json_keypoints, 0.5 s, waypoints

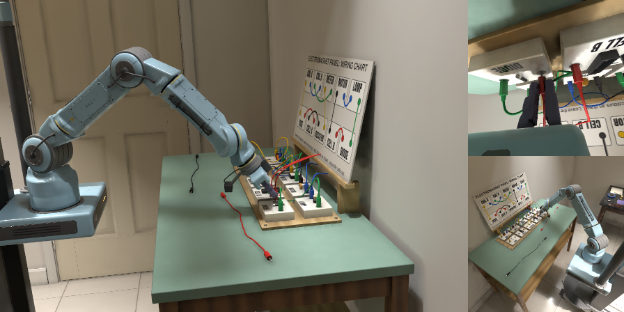R 708 -221 864, 58 -2 -81, 4 100 1, 11. Base. Camera 468 -1476 1304, 11 96 -25, 99 -12 -6
{"arm": {"points": [638.4, -218.8, 961.4, 707.4, -236.1, 863.5, 708.5, -205.6, 863.7]}, "base": [0.0, 0.0, 0.000]}

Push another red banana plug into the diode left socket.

{"arm": {"points": [639.0, -218.7, 939.3, 707.7, -230.7, 841.1, 708.4, -210.7, 841.2]}}
